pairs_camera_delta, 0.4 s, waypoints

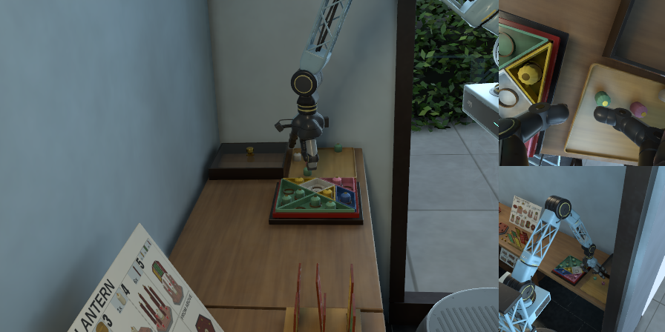R 187 -8 1841, 6 89 45, -12 -44 89, 33, tips 0 -30 158, 30 124 157, 0 27 160, -30 124 157. Base. Camera 1551, -6 -93 -37

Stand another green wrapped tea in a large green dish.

position x=+2 y=-3 z=+49 rotation rx=+0.4 ry=+1.5 rz=+0.8 thumb thumb_x=+0 thumb_y=+0 thumb_z=+0 index index_x=+0 index_y=+0 index_z=+0 middle middle_x=+0 middle_y=+0 middle_z=-1 ring ring_x=+0 ring_y=+0 ring_z=+0 | base forward=+0 left=+0 turn_left=+0.0
